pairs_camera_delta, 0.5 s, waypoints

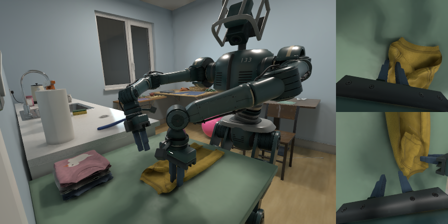R -94 137 627, 28 96 -3, 64 -21 -74, 34. L 27 215 515, 1 96 27, -70 -19 69, 18. Base. Camera 1182, -5 -97 -23

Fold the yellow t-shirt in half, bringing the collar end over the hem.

R: position x=+0 y=+1 z=+0 rotation rx=+0.1 ry=+0.0 rz=+0.0 | L: position x=+0 y=+2 z=+2 rotation rx=-0.1 ry=+0.1 rz=-0.5 grip=-8 | base forward=+0 left=+0 turn_left=+0.0
